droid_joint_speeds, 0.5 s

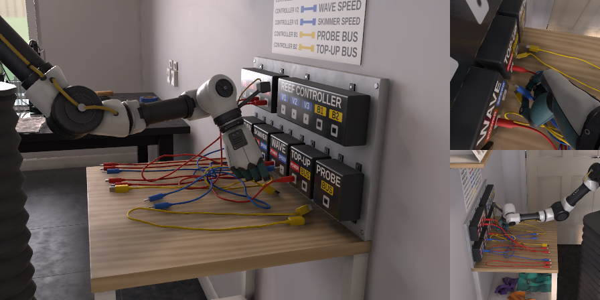R joints 27 23 67 -7 -83 132, 526 -524 40, 57 -4 -82, -55 -76 -35, 0, tips 17 40 106, 21 50 107, 7 45 62, -10 43 55, -22 42 51. Torso joints 402. Base. Camera -252 -1156 373, 69 68 -26, 70 -71 1

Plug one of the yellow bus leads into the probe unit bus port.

[-0.21, 0.01, 0.34, 0.01, -0.12, -0.01, 1.00, 0.000, 0.002, 0.001, 0.000, -0.001, 0.001, 0.000, 0.000, 0.000, 0.000, 0.000, 0.000, 0.000, 0.000, 0.000, 0.000, 0.000, 0.000, 0.000]
